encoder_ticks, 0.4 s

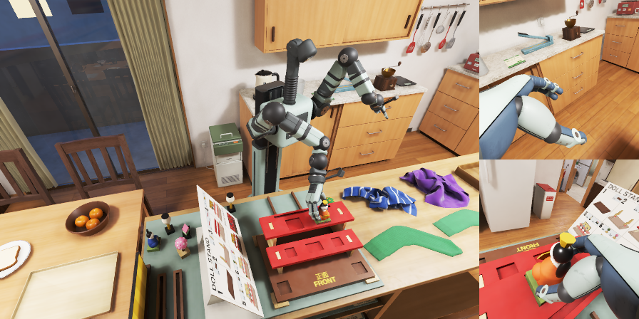R joints 138 20 36 106 69 9 71, 575 -276 190, 52 9 -85, 21 -98 3, 50, tips 12 8 104, 20 70 105, 6 70 106, -9 34 55. L joints 168 7 -12 131 62 -21 115, 304 499 261, 35 53 -77, 83 -55 0, 66, tips 13 0 105, 20 -78 105, 5 -79 105, -9 -34 55. Torso joints 672. Base. Camera 931 -848 942, -67 41 -62, 54 84 -3
3615,2270,2454,3249,2836,2148,2851,50,12,8,104,20,70,105,6,70,106,-9,34,55,3959,2125,1908,3539,2757,1810,3353,66,13,0,105,20,-78,105,5,-79,105,-9,-34,55,672,0,0,2048

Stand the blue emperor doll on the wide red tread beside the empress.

3683,2280,2453,3278,2847,2106,2831,57,12,4,104,20,74,105,6,74,106,-9,34,55,3958,2125,1908,3540,2757,1811,3354,66,13,0,105,20,-79,105,5,-79,105,-9,-34,55,672,0,0,2048
